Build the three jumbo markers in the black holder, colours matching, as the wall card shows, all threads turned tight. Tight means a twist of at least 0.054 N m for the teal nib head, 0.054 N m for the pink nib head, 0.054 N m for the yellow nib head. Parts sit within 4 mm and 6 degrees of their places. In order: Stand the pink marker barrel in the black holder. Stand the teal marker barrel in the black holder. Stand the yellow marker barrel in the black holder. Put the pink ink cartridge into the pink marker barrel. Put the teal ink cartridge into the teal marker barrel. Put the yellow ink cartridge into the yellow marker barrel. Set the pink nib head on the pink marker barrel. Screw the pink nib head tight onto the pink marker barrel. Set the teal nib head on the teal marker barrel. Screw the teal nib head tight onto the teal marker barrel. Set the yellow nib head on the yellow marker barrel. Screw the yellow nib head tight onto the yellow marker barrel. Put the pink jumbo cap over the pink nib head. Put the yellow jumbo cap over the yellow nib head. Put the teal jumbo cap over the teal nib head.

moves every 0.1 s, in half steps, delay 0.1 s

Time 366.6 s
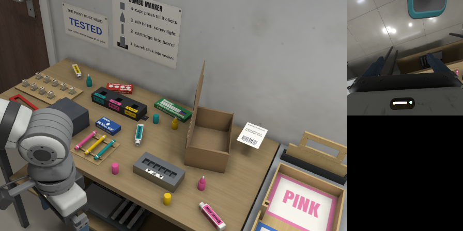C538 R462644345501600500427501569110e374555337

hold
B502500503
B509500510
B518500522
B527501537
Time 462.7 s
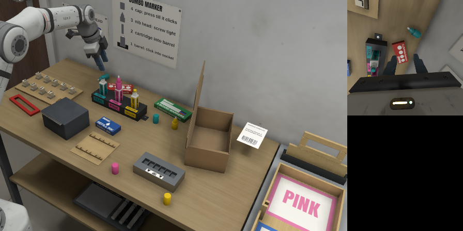C538 R449675549528594520492482598042e401603451

R474554552486404471500
R479558547487418472500
R487556538490434478500
R496546526495460487500
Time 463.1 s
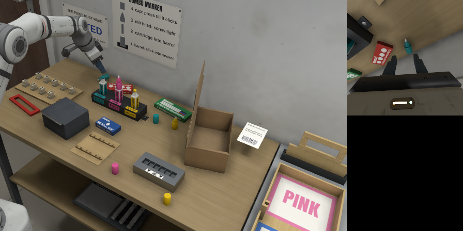C538 R445687559532590529437497578042e399608456

R504532514498482494500
R505516505
hold
R502498499500500500500
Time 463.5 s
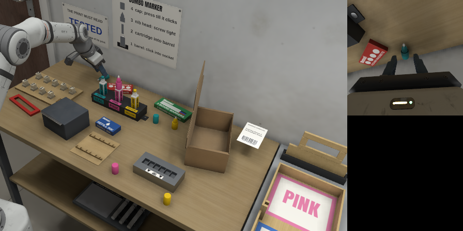C538 R446691561532590531431500572042e400610458

R500498500
R500500500
R502510501
R505518505
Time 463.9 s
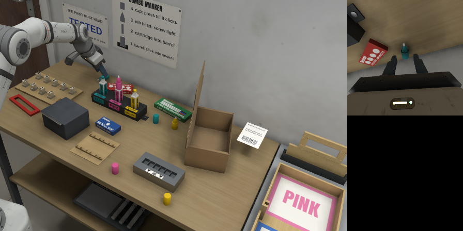C538 R446692561532590531431500572042e400610458

R511528510
R511532512500498500500
R511530510
R508520506
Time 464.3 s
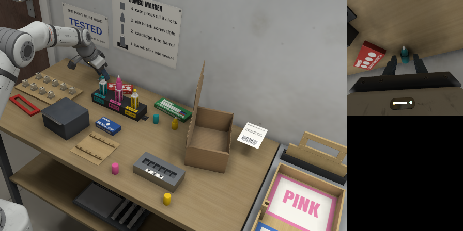C538 R448698563532590531430500571042e402614461

R503510503
hold
R500500500
R500500500500500500460
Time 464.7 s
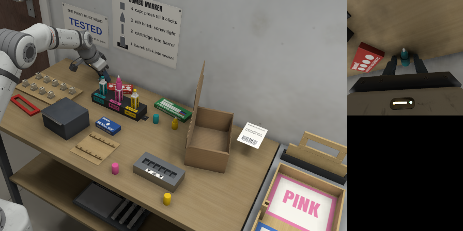C538 R448699563532590531430500571042e402615462

R500500500500500500460
R500500500500500500461
hold
hold
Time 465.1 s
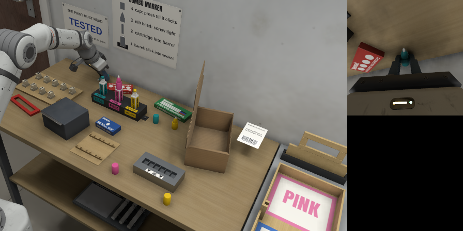C538 R448699563532590531430500571022e402615462

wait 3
R500486500
R499472498499498498500
R500452492490488494500
R502440483478476487500
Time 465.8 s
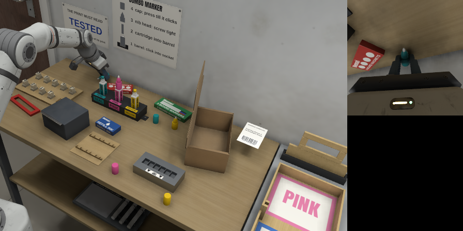C538 R448694563532590530428503569022e402613461

R504438468459458478500
R506448453445444471500
R509456446436436469500
R508460444432436470500
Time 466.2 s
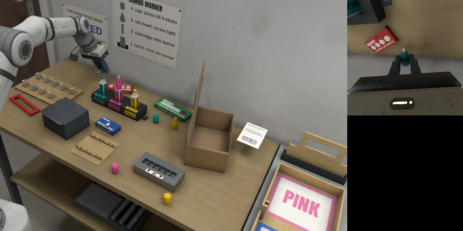C538 R449684556539591515414531540022e399612460

R509462446429436473500
R509464448425440474500
R509464448424444476500
R509462448422446479500
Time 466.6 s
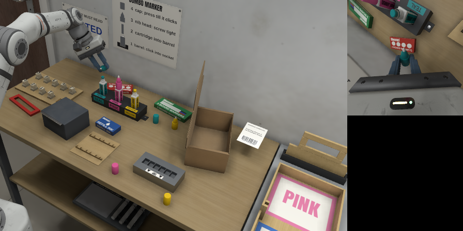C538 R451676544557581488420552471022e396612462

R511460446419450484500
R508460444417456484500
R508460442420462486500
R508460442425470489500
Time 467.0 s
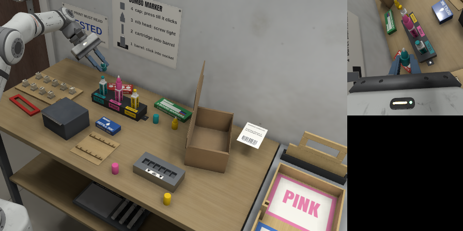C538 R453669534571564469439533428022e393612462

R507472447438478493500
R505490457455486495500
R504508474474492496500
R501518489487498497500
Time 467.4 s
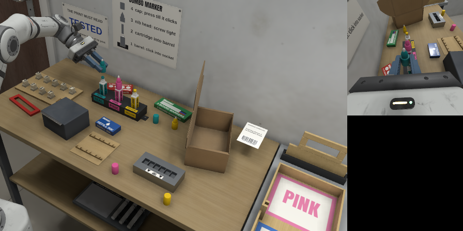C538 R454664524579546458452503412022e391610461

R499516498
hold
hold
R500504500
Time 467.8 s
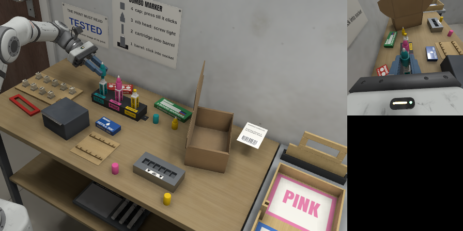C538 R454667523579543457452500412022e392611462

R500508500
R500516500
R500520500
R500524500
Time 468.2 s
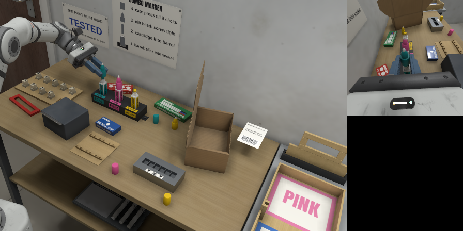C538 R454669523579544457452501412022e392612463

R500524500
R500522500
R500518500
hold
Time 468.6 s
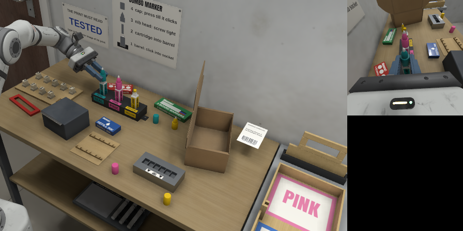C538 R454674523579543457452500412022e392614464

hold
hold
R502504501501498502518
hold
hold
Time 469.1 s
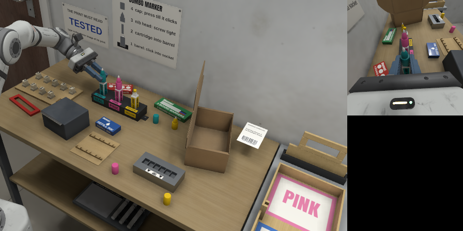C538 R454674523579544457453500412025e392613464

hold
hold
hold
R500498500
R500492500496500507500
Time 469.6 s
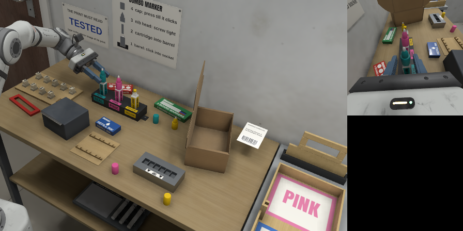C538 R454674523579544458453500412040e392613464

R498484499492498517500
R499468498485494531500
R499452498480488542500
R500442500478484551500
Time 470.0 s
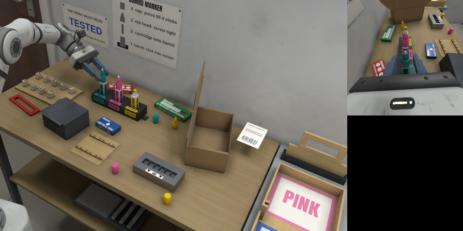C538 R454670523573552456456486411040e393611461

R498444501481482553500
R498462499483478554500
R498484501484472558500
R498496499488462567500
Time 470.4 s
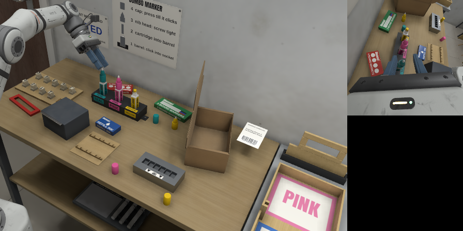C538 R453661523556571457480462410040e398609459

R498502501494454572500
R498500501502446572500
R497504503509440568500
R497522503517442558500
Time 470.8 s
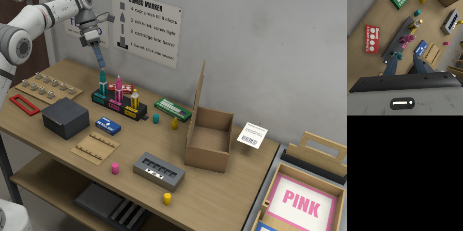C538 R453661523528591470531462413040e404606453

R498542501520446546500
R498560501524452535500
R498560501524456529500
R498546501520468520500
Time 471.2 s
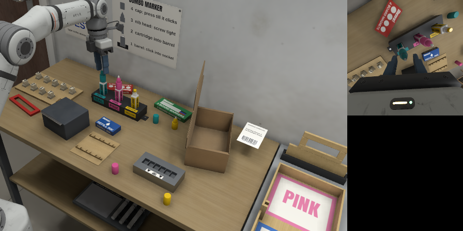C538 R453670524506599490569489428040e408601446

R501532502513478511476
R499514502507490504500
R499504498
hold
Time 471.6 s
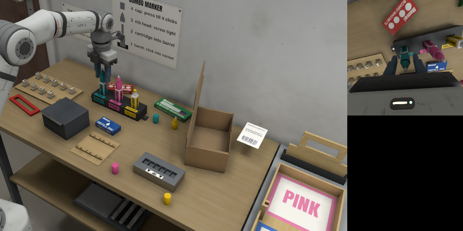C538 R452675524499600499578500438040e409600444

R500500500500500500500
hold
hold
hold
